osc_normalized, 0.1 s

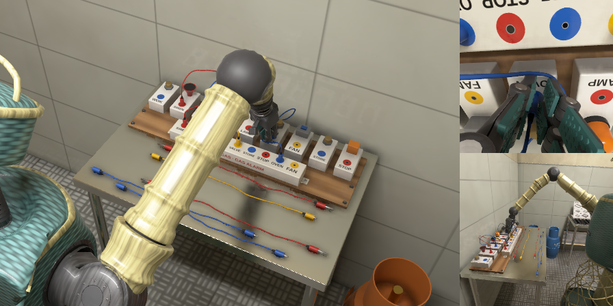R 911 -208 932, 32 -9 -94, 31 95 2, 13. Base. Camera -319 -665 2198, 62 30 -72, 47 -88 4

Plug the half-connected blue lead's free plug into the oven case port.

[0.000, 0.000, 0.000, 0.000, 0.000, 0.000, 0.59, 0.000, 0.000, 0.000]
